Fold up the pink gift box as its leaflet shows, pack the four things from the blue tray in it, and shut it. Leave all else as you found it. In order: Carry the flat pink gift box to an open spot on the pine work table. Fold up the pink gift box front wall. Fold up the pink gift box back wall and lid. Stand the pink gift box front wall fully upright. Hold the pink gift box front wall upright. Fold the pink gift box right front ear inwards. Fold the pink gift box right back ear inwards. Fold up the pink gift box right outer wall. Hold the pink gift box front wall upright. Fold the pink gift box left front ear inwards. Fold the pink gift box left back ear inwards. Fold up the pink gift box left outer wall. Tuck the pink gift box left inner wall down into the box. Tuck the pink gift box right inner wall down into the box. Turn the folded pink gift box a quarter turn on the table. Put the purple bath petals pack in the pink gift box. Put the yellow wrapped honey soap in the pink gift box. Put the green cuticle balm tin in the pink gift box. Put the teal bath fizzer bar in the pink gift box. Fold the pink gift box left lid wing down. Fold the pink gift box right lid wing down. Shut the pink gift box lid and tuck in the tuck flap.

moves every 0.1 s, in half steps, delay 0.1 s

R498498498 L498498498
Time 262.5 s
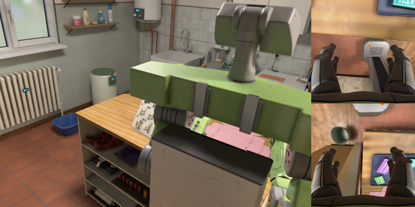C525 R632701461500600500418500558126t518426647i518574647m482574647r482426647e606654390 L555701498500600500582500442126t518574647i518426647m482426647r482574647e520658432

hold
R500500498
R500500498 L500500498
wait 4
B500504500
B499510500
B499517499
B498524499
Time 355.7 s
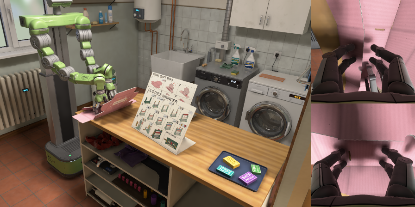C525 R405722668502600500563499578087t519449647i518553647m482551646r482447646e335661701 L416714700511598484575482437033t518525647i518476647m482478646r482525647e369675770

Rt500504500i500493500m500492500r500508500 L485482511493504503500
Rt500509500i500487501m500487500r500513501 L477478519495504505500i500509498m500502500
Rt499508500i500489501m500490500r500511501 L472480524496502507500i500504499m500495500
Rt499505501i500491501m500495501r500509501 L472488524496502507500i500500499m500493500
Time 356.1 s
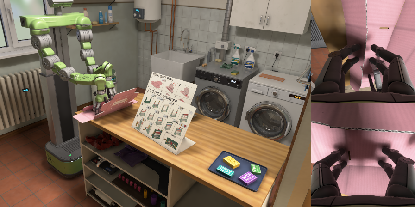C525 R405722668501600499563500578086t519451646i518553646m482546646r482448646e335661701 L413710703508598482574482435023t518525647i518486645m482482647r482525647e367676773

Rt500502501i500492501m500500501r500507501 L472494524496502509500i500497500m500493500
Rt500500501i500494501m500502501r500505501 L474500523498502508500i500495500
Ri500495501m500503501r500503501 L477502521499500506500i500494501
L480506518501500506500i500494501
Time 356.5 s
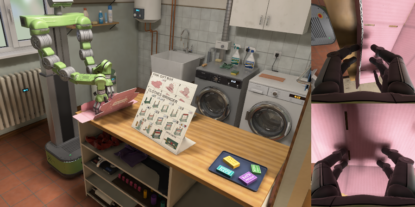C525 R405722668501600499563500578084t519452647i518552646m482544646r482449646e335660701 L407709709503598479574484435028t518525647i518482645m482475647r482525647e363677779

Rt500499500i500496501m500505501 L480506516t500499500i500495501m500501500
Rm500505500r500502500 L482510516i500496501
Ri500497500 L482510516500502502500r500499500
L482510516
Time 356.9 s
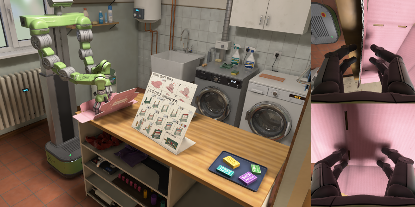C525 R405722668501600499563500578084t519452647i518552646m482544646r482449646e335661701 L403711712501598479574486435032t518524647i518477647m482476647r482525647e361678782

Rm500505500 L482510514
Ri500497501r500501501 L488506508
hold
hold
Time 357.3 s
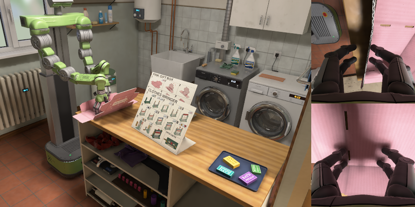C525 R405722668501600499563500578085t519452647i518552646m482544646r482449646e335660701 L400712714500598479574486435032t518524647i518476647m482476647r482524647e359679785

Lt500497500i500502500m500503500r500497500
L500502498t500495499i500507498m500508498r500493498
Lt500489497i500516495m500516495r500484495
Rt500499500 L500502500t500499500i500500501m500499500r500501500
R491524504502500502500 L500502500i500497502m500497502r500503502
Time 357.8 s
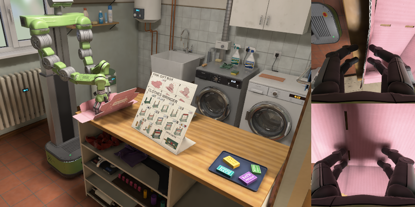C525 R405722668501600499563500578085t519451647i518552646m482546646r482449646e335660701 L400712714500598479574486435015t518517645i518486644m482486644r482514644e359679785

R491508502502504502500 Lt500499500i500500501m500501501r500500501
R492488500502506502500 L500502498t500498501i500501501m500501501r500499501
R494462499502506502500 Lt500497499i500505499m500504499r500496499
R498438500t500503500i500497500m500498500r500503500 L498500502t500490497i500514495m500513495r500487495
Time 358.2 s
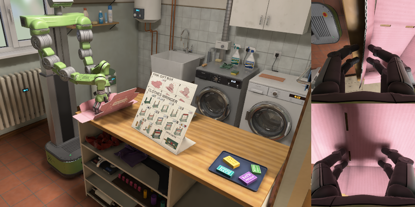C525 R405721668500600500565500576084t519451647i518551647m482548646r482450647e335660701 L401713714500598479574486434018t518518646i518484646m482484646r482516646e359680785

R497430503i500496500m500495500r500504500 Lt500497500i500502500m500502500r500498500
R495432505t500512499i500483499m500482499r500516499 L497500503t500494498i500508497m500508497r500492497
R495438503500500500500t500503500i500496500m500497500r500503500 Lt500486493i500519490m500519490r500482491
R491448502t500501500i500497500m500499500r500503500 L500502500t500476485i500533477m500533477r500467478
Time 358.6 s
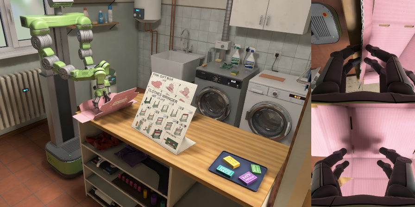C525 R404706668500600500566500575066t519459646i518540646m482538646r482459647e335655701 L401713714500598479574486434002t518511645i518493644m482491644r482508643e359680785

R485462505502500500500t500503500i500496500m500498500r500504500 L500504498t500476485i500532477m500534476r500467477
R478472507502500498500t500503500i500497500m500497500r500503500 Lr500468478
R471484510502500498500t500501500m500498500 L498506502t500478487
R469492511502500498500t500507500i500490499m500489499r500510499 L498508502m500532478
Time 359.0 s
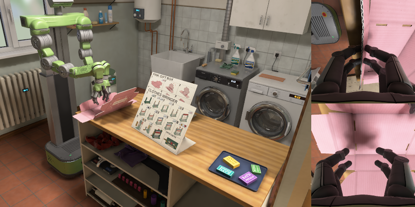C525 R401699669501600501566499575061t519460646i518538647m482538646r482462647e332653702 L401713714500598479574486434000t518508643i518496642m482494642r482506642e359680785

R466498513502500498500t500502500i500498500m500498500r500502500
R464502512502500498500t500505500i500496500m500497500r500504500 L498508502
R464502512504500499500t500504500i500494500m500495500r500506500
R462504512504500499500t500511498i500483497m500484497r500517497
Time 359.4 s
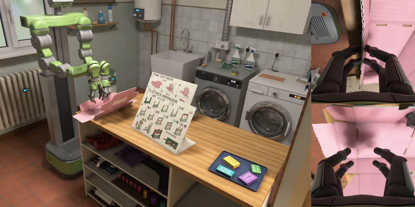C525 R395698671503600502566497575053t519464646i518534646m482533646r482466646e327655704 L401713714500598479574485435000t518508643i518496642m482494642r482506642e359680785

R464504514505500497500t500503500i500498500m500498500r500503500
R462504514t500505499i500495499m500495499r500505499
R464502514502500498500t500512498i500486496m500486497r500514496
R464502512502500498500t500503501i500499501m500499501r500501501
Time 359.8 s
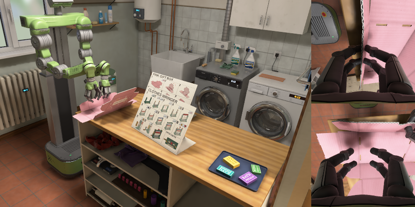C525 R388699674505600504566494575038t519471646i518525646m482525645r482475646e320658706 L401713714500598479574485435000t518508643i518496642m482494642r482506642e359680785

R464504512504500499500i500502502m500502502r500498502
R462504512504500499500t500502500i500497500m500497500r500503500
R462504512502500498500t500501500i500501501m500501501r500499501
R464504514502500498500t500504499i500495499m500495499r500505499
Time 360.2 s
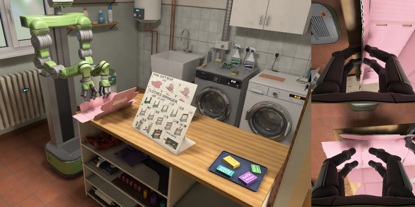C525 R379700676506600507566491575024t519478646i518518645m482519645r482482645e311660710 L401713714500598479574485435000t518508643i518496642m482494642r482506642e359680785

R464502514502500498500t500513495i500482493m500482493r500518493
R464502512505500497500t500503501i500497501m500497501r500503501
R464504512t500500503
R464506512502500498500t500499503i500505504m500505504r500495504
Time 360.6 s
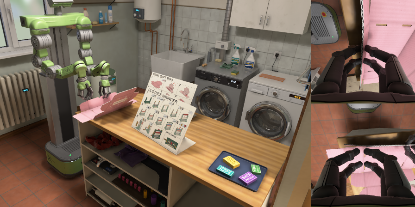C525 R372701679508599509565488575010t519484645i518511644m482511644r482489644e304662713 L401713714500598479574485435000t518508643i518496642m482494642r482506642e359680785

R466508513502500498500t500504500
R468512513t500507498i500490497m500490497r500510497
R473514512t500502500i500498500m500498500r500502500
R475518511t500504501i500496501m500496501r500504501
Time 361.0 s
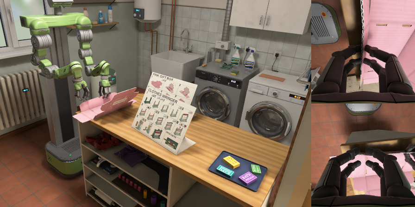C525 R365703682509599510565486574005t519488646i518510645m482510645r482490645e298663717 L401713714500598479574485435000t518508643i518496642m482494642r482506642e359680785

R475520511t500503501i500498501m500498501r500502501
R477520511t500505500i500496500m500496500r500504500
R484512507t500505500i500495500m500495500r500505500
Rt500505498i500493497m500493497r500507497
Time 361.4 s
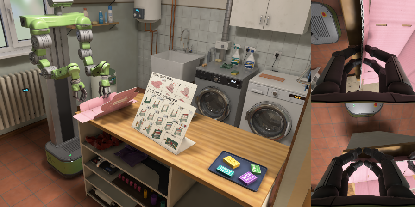C525 R360706684509599510565486574000t519492647i518507646m482508647r482493647e293666719 L401713714500598479574485435000t518508643i518496642m482494642r482506642e359680785

Rt500515492i500478488m500478488r500522488
Rt500519490i500473484m500473484r500528484
Rt500512495i500483492m500483492r500517492
Rt500504498i500494497m500494497r500506497
R500500502t500501499i500497499m500496499r500503499
Rm500496498r500503498
Rm500496498
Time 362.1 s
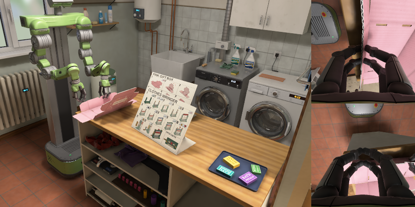C525 R360707684509599510565486574000t519493646i518506646m482506646r482494646e293666719 L401713714500598479574485435000t518508643i518496642m482494642r482506642e359680785

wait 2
R501526504
R503552507500502500500i500497498
R503556497500504498500m500497498
R503540478
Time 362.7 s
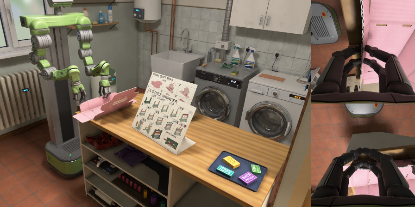C525 R361714685509599510566486574000t519493646i518506646m482506646r482494646e293670720 L401713714500598479574485435000t518508643i518496642m482494642r482506642e359680785

R507516459505502495500e519512478 Lt500479488i500531477
R512494445510500490500e528500465
R525480442519500482500e531492456
R536476451524502477500e532486450 Lr500466477
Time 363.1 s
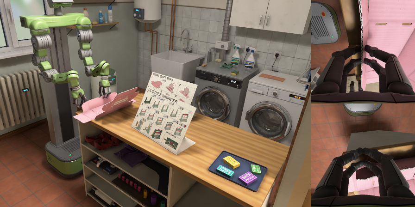C525 R362717677513598514566481573000t519493646i518506646m482507646r482494646e296671716 L401713713501598478574485435000t518508643i518495642m482495642r482507642e359680785

R549478466526502477500e532486450
R557478482521500478500e533486456
R565482502516500483500e532490468
R565486519510500490500e531496482 Le500500500
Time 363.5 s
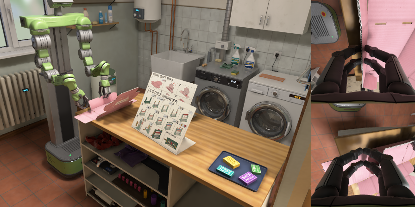C525 R372712670528591531561459567000t519493646i518506646m482507646r482494646e303668706 L401713713501598479575485435000t519508643i518495642m482495642r482507642e359680785

R561490537
R551496546
R537504555t500502499r500503499
R521506552
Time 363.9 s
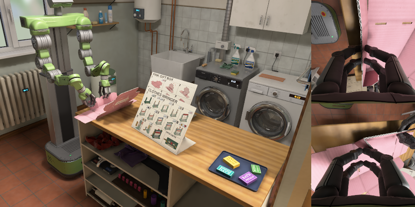C525 R386710677531588535559453565000t519493646i518505646m482507646r482494646e308667705 L401713713501598479575485435000t519508643i518495642m482495642r482507642e359680785

R504502519
R491496484r500503498
R486494464t500507497i500490496m500490496r500510495
R482496463t500518490i500475485m500474485r500525485
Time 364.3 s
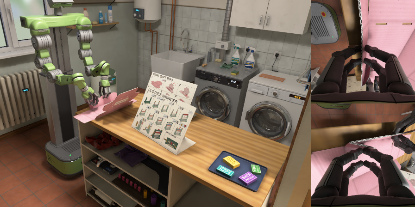C525 R387711680532588535559453565000t519493646i518506646m482507646r482494646e308668706 L401713713501598478574485435000t519508643i518495642m482495642r482507642e359680785

R478498470t500528481i500462471m500461471r500538471
R474498478t500530479i500461468m500460468r500540468
R471498481t500522486i500469478m500469478r500532478
R471496481t500507496i500489494m500489494r500511494
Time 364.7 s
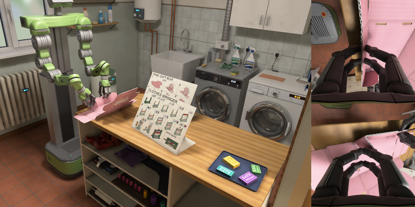C525 R382710673532588535559453565000t519495645i518504645m482504645r482495645e307667704 L401713713501598479574485435000t519508643i518495642m482495642r482507642e359680785

R471492485t500493501i500507501m500507501r500493501
R474488490t500493501i500509502m500508501r500492501
R477476493t500491501i500512502m500511501r500489501
R479464493498500502500t500495500i500507501m500507501r500494501
